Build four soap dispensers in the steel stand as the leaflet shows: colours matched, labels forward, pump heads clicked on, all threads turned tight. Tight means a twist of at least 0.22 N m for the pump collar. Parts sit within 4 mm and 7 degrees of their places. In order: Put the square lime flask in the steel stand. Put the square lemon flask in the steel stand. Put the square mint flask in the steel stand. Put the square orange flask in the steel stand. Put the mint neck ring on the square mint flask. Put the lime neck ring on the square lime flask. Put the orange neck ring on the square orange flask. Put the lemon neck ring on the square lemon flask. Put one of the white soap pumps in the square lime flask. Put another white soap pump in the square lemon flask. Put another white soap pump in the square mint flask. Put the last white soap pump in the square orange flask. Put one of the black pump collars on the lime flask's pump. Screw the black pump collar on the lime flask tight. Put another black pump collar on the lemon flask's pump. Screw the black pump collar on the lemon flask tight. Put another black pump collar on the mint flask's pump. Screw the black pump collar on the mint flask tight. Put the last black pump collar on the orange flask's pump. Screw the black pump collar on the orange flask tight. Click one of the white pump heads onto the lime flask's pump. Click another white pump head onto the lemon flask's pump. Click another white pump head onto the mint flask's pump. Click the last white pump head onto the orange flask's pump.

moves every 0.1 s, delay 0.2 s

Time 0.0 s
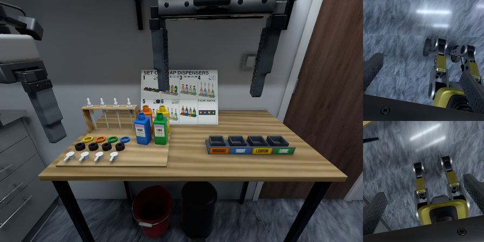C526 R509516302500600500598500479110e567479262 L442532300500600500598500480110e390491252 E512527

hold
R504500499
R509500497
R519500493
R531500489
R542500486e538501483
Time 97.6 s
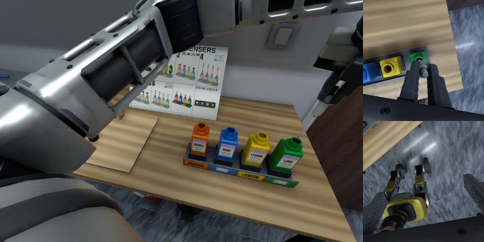C541 R583510251500600500580500440110e606487190 L577549320522593529578501438013e498513323 E537542

L500538500
L500532500
L500523500
L499519500
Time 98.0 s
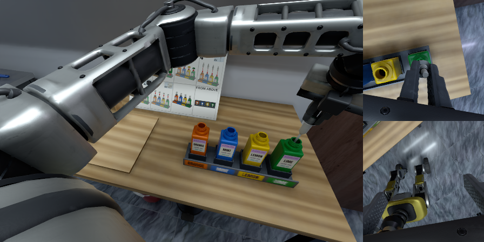C541 R583510251500600500580500440110e606487190 L577564320522593529579501438013e497520326 E537542

L499518500
L500517500
L500517500
L500515500
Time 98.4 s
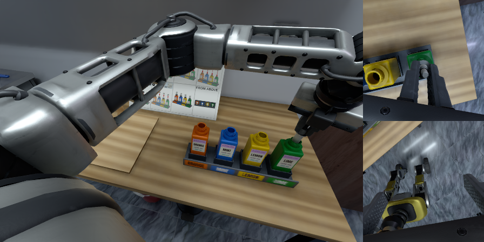C541 R583510251500600500580500440110e606487190 L577573320522593529579501438013e497525327 E537542

L500512500
hold
L500501500
hold
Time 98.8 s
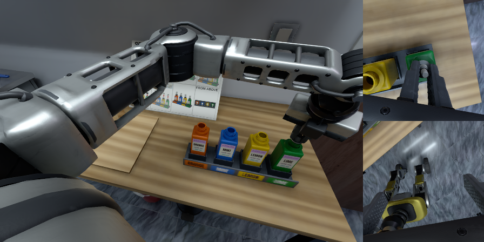C541 R583510251500600500580500440110e606487190 L577579320522593528579501438013e497528327 E537542

hold
L500500500500500500519
hold
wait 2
L500497500
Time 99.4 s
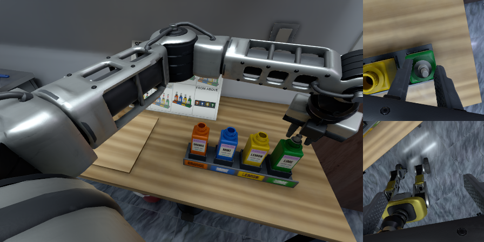C541 R583510251500600500580500440110e606487190 L577579320522593528579501438032e497528327 E537542

L500491500
L499482501
L496473502500499500500
L488474505500498500500
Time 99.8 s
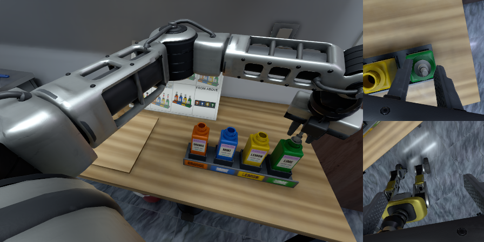C541 R583510251500600500580500440110e606487190 L577576320522593529579501438032e497527327 E537542

L478483509500498500500
L467492514500496500500
L458497518500492500500
L453499520500490500500
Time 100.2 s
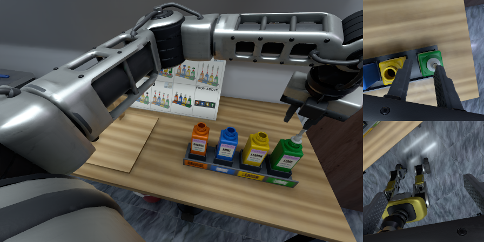C541 R583510251500600500580500440110e605487190 L570567323521593529580500440032e492522329 E537542

L451500521499491500500
L450501522499492500500
L450502522500491501500
L450501521500491501500
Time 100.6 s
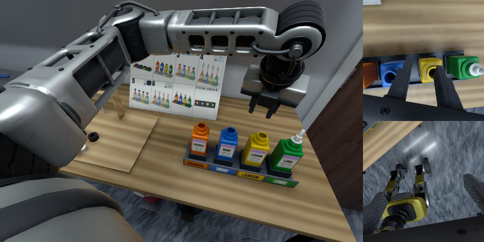C541 R583510251500600500580500440110e606487190 L549566332518593531588499452032e474522336 E537542

L450501521499492501500
L450501521499492500500
L450502521500491500500
L450501522500491501500
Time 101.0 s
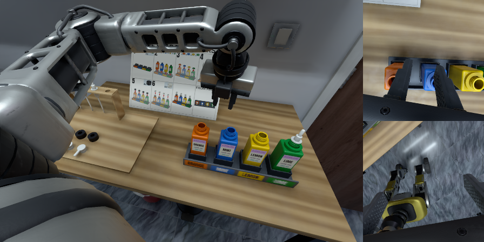C541 R583510251500600500580500440110e606487190 L527567342513593533593500463032e452524338 E537542

L450501522500491501500
L450501521500492501500
L450501521500492500500
L450501521500491500500
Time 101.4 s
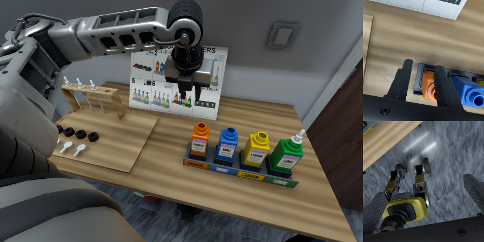C541 R583510251500600500580500440110e606487190 L504567351509593535597500476032e430527333 E537542

L450501521499491501500
L450501521499492501500
L450501521500492500500
L450501521500491500500
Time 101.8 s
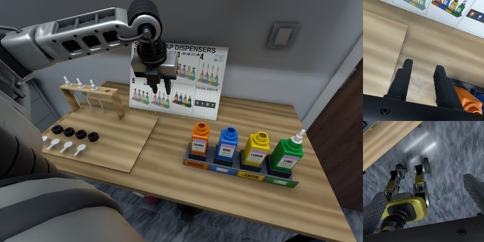C541 R583510251500600500580500440110e606487190 L484568359505594535599500487032e413529324 E537542

L450501521500491500500
L450501521500492500500
L450501521500492501500
L450501521500491501500
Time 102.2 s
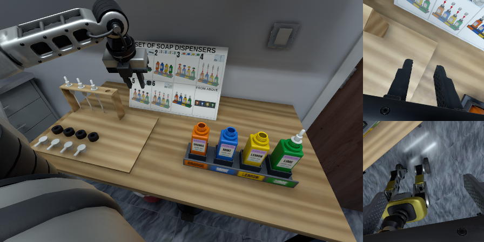C541 R583510251500600500580500440110e606487190 L459568369500594535600499502032e401531313 E537542

L450501521500491500500e490504487
L450500521500491500500e493505490
Re500501501 L450500521500492500500e496504493
L453500520501492501500
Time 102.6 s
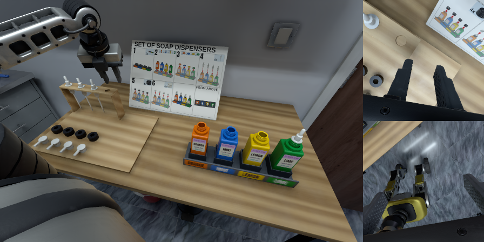C541 R583509251500600500580500440110e605486190 L437568379495594534599499515032e396531306 E537542

L458501518501492501500
L467501513500494500500
L478500509500497500500
L488500505500498501500
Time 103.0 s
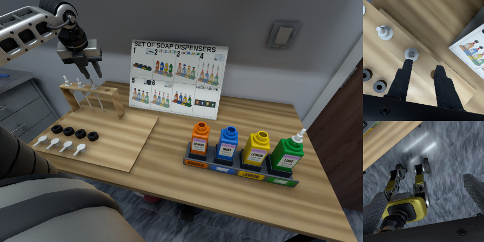C541 R583509251500600500580500440110e605487191 L417568387491594533596500527032e395532304 E537542

hold
hold
hold
hold
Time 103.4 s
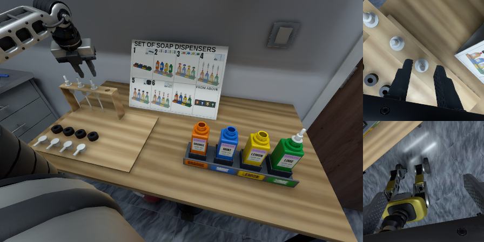C541 R583509251500600500580500440110e605487191 L412568389490594532596500529032e395532304 E537542

L500503500
L501507500
L501512500
L500516499
L500518499
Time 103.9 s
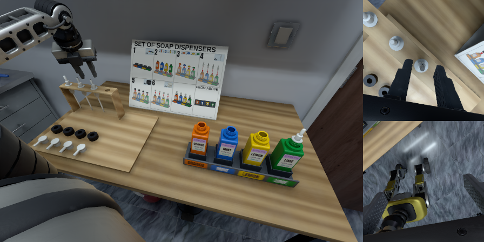C541 R583509251500600500580500440110e605487191 L412570389490594533596500529032e395532304 E537542

L500517500
L500514500
L500510500
L500505500
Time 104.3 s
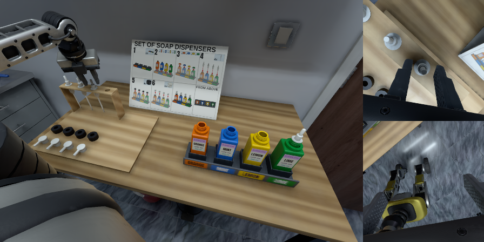C541 R583509251500600500580500440110e605487191 L413577388490594533596500529032e394532303 E537542

hold
hold
L500500500500500500468
hold
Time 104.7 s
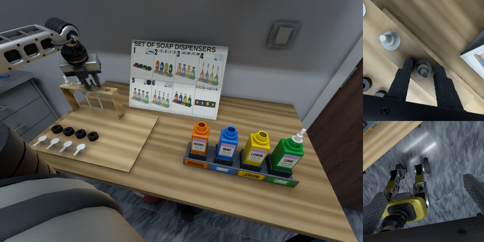C541 R583509251500600500580500440110e605487191 L412580388490594533596500529032e394532303 E537542

hold
hold
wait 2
L500493500
L500485500
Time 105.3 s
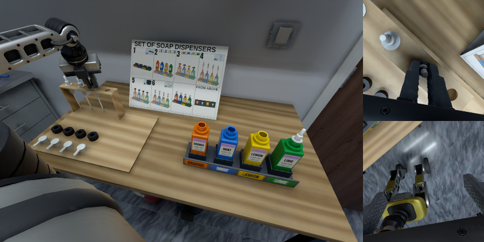C541 R583509251500600500580500440110e605487191 L412580388490594533596500529013e394532303 E537542

L500473500
L500461500
L500452500
L501449500500500500500
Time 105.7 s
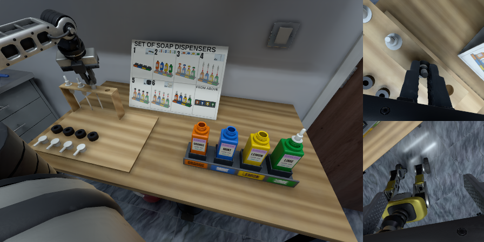C541 R583509251500600500580500440110e605487191 L412575388490594533596500529013e394532303 E537542

L503452499
L507458497
L518472492500504500500
L531486487500508500500
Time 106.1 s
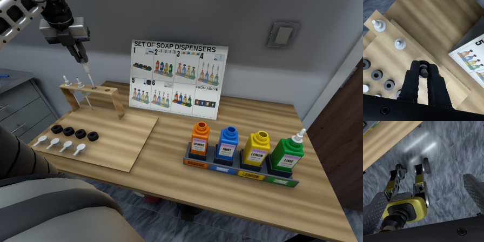C541 R583509251500600500580500440110e605487191 L413552388491594533596500529013e398531308 E537542

L541495483500511501500
L548499479500512500500
L551500478500513499500
L552500478499513499500
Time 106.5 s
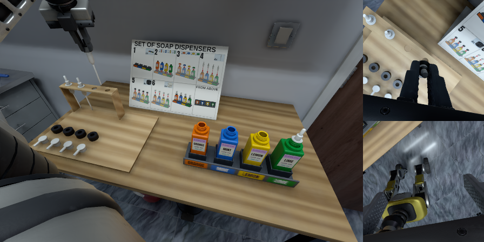C541 R583509251500600500580500440110e605487191 L426543383493594534598500518013e400530311 E537542

L552500477499513500500e509495509
L552500477499513500500e511494510
L552500477500512499500e513493512
L551500478500512499500e517494515
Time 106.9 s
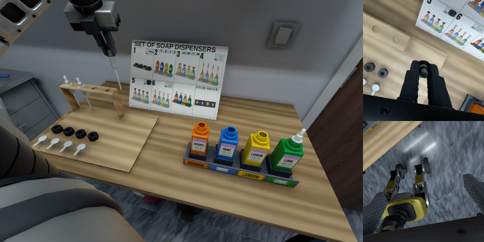C542 R583510251500600500580500440110e606487191 L448544373500594535600501499013e402529313 E537542

L551500478499513500500e520492517
L551500478499513500500e523490518
L551499477500512499500
L551499477500512499500
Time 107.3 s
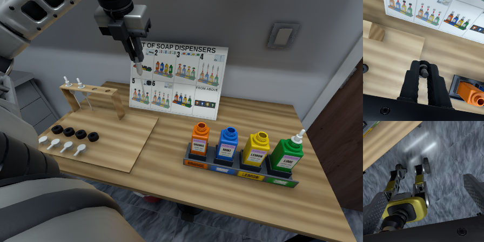C541 R583510251500600500580500440110e606487191 L468544364506594534598500483013e409526320 E537542

L551500477500513500500
L551500478500513500500
L551500478500512500500
L551499477500512499500e539489513
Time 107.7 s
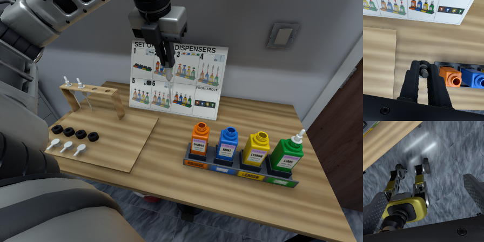C541 R583510251500600500580500440110e606487191 L494543353513594532592501462013e422522328 E537542

L551499477500513499500e540489510
L550499477500513500500e542490508
L548500478500514500500
L545500480500515499500
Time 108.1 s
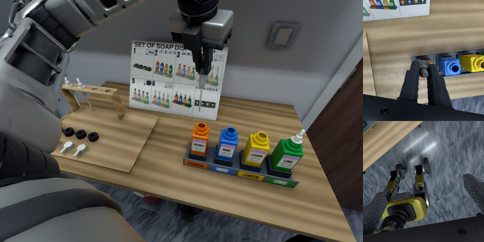C541 R583510251500600500580500440110e606487191 L517543343519594529583500445013e440518335 E537542

L546501479500513499500
L548502478500509500500
L546503479500508500500
L540503482500508499500
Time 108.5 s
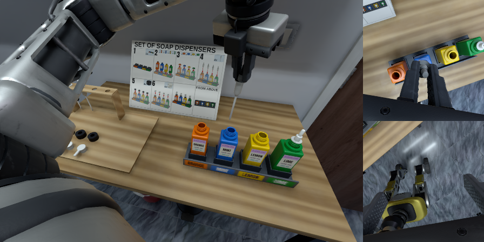C541 R583510251500600500580500440110e606487191 L535543335524594525572500430013e458515336 E537542

L528502488500507499500
L516501493
L507500496500502500500
hold
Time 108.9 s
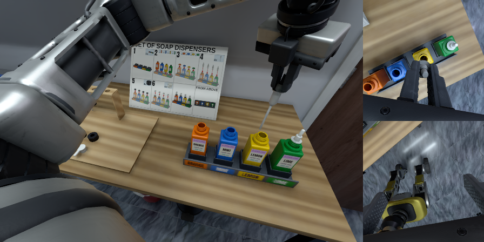C541 R583510251500600500580500440110e606487191 L555545326527594521561500421013e474514334 E537542

hold
hold
hold
L500506500501500499500
L500513500
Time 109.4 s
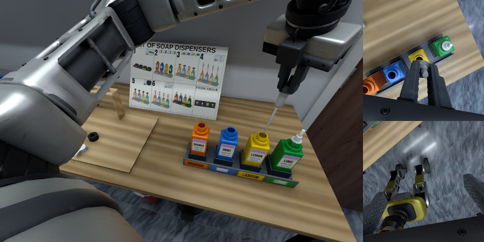C541 R583510251500600500580500440110e606487191 L557545325527594521560500420013e476514334 E537542

L500522501
L500530501
L500537500
L499538500
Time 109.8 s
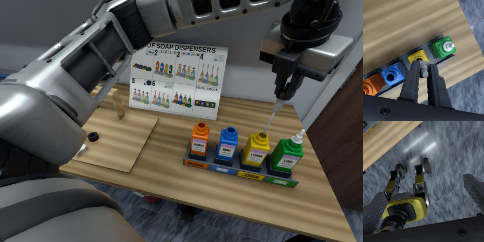C541 R583510251500600500580500440110e606487191 L557550325528594522560501420013e475517335 E537542

L500531500
L500523500
L500519499
L500518500
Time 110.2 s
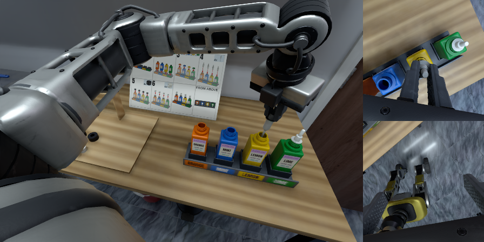C541 R583510251500600500580500440110e606487190 L557566325528594522560501420013e474524336 E537542

L500518500
L500517500
L500514500
L500512500
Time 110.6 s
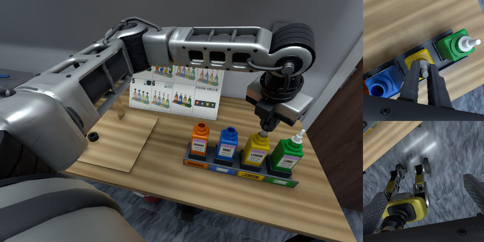C541 R583510251500600500580500440110e606487190 L557574325528594522560501420013e474529336 E537542

L500507500
hold
hold
L500500500500500500519
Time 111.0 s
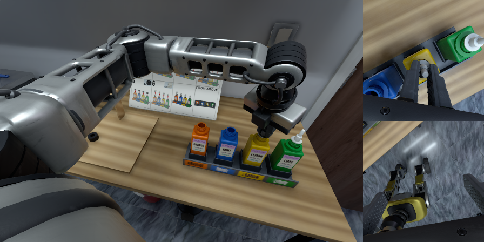C541 R583510251500600500580500440110e606487190 L557579325528594522560501420013e474531337 E537542

hold
hold
hold
L500497500
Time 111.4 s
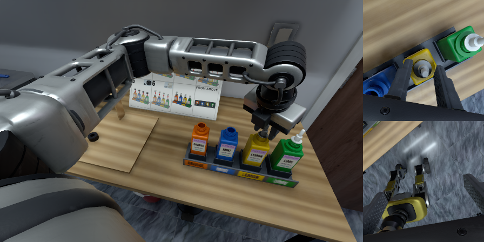C541 R583510251500600500580500440110e606487191 L557579325528594522560500420032e474531337 E537542

L500491500
L498482501
L496474502500499500500
L490475504500498500500
L482483508500498500500
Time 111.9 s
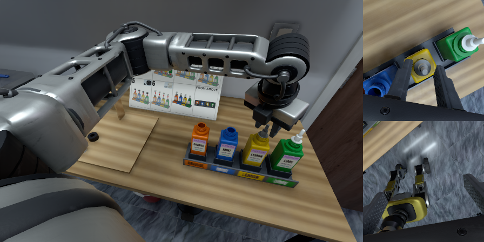C541 R583510251500600500580500440110e606487190 L557576325528594522560500420032e473529337 E537542

L474492512500495500500
L469496514500491500500
L463498516500488500500
L457500519500486500500e460497500
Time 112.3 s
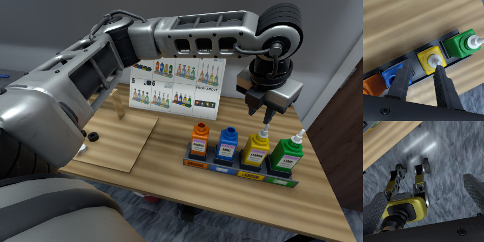C541 R583510251500600500580500440110e606487190 L549567328527593523564500423032e466526338 E537542

L452501521500486500500
L450501522500487500500
L450501522499487501500
L451501522499486501500
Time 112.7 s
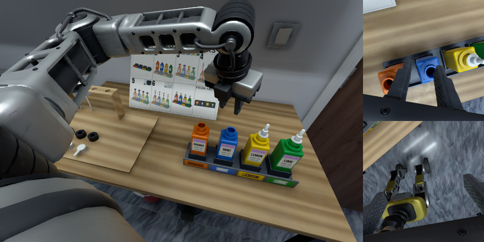C541 R583510251500600500580500440110e606487191 L533566335523593528576500435032e448525337 E537542

L451501522500486500500
L450501521500487500500
L450501521500487501500
L451501521500487501500
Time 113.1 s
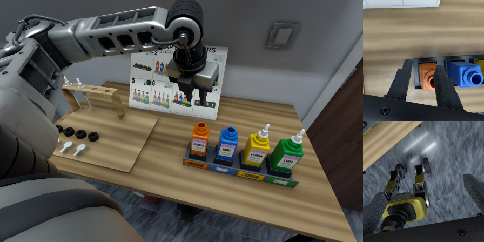C541 R583510251500600500580500440110e606487190 L508567346517593532589500455032e428527332 E537542

L451501522500486500500
L450501522500486500500
L450501521500487501500
L450501521500487501500
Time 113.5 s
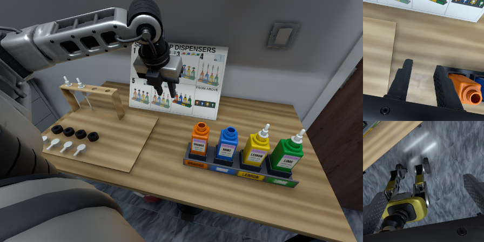C541 R583510251500600500580500440110e606487191 L489567354511594534596500471032e411530322 E537542

L450501521500486500500
L450501521500486500500
L450501521500487500500
L451501521500487500500
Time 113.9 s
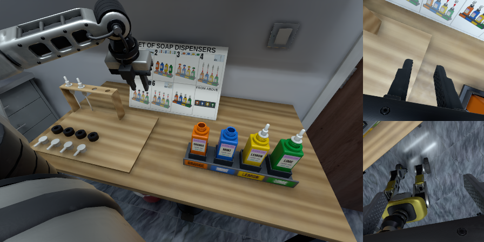C541 R583510251500600500580500440110e606487191 L463568365502594535600500494032e400531312 E537542

L451501521500486501500
Re500500499 L450501521500486501500e494504491
L450501521500487500500
L451500521500487500500
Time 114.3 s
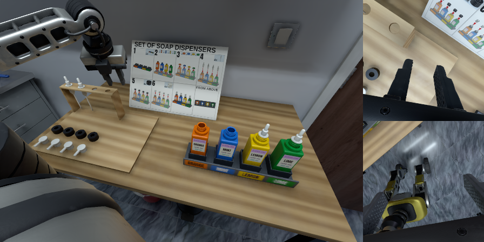C541 R583510251500600500580500440110e606487191 L444568373496594535599499512032e395531304 E537542

L451501521500487501500
L451501521500487501500
L453500520500487500500
L458500517501488500500
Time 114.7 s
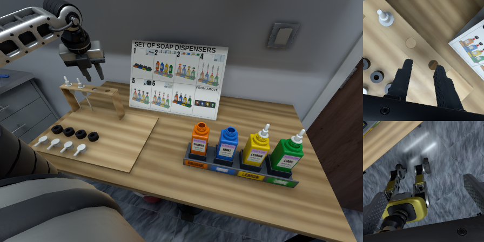C541 R583510251500600500580500440110e606487190 L419569383488594532594500535032e394532303 E537542

L468500513501491501500
L479500509500495501500
L489500506500497500500
hold
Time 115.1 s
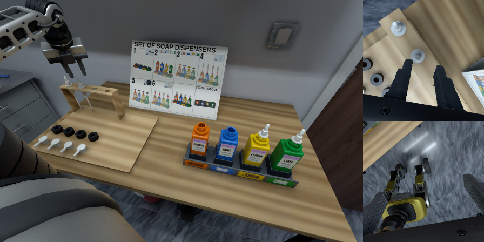C541 R583510251500600500580500440110e606487190 L402569390484594530587500550032e395532305 E537542

hold
hold
hold
L500503500
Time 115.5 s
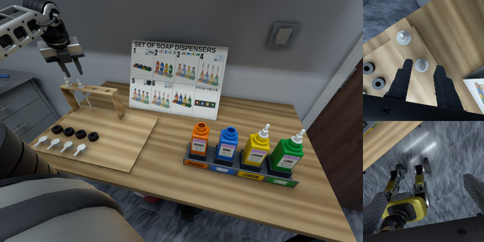C541 R583510251500600500580500440110e606487190 L397569392482594529585500553032e396531306 E537542

L500507500
L501512500
L500516500
L500518500
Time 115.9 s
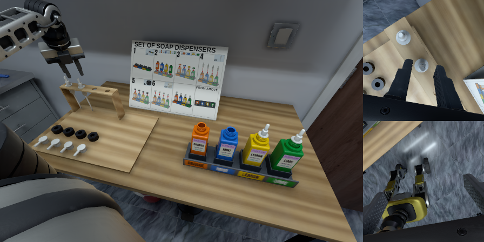C541 R583510251500600500580500440110e606487190 L397570392482594529585500553032e396531306 E537542

L500517500
L500514499
L500510499
L500505500
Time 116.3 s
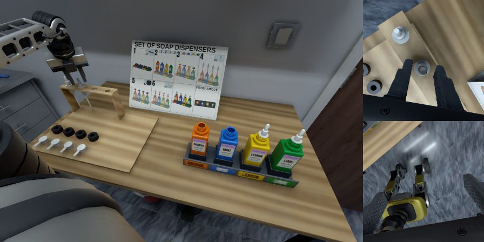C541 R583510251500600500580500440110e606487190 L398577392482594529585500553032e396532305 E537542

hold
hold
L500500500500500500468
hold
hold
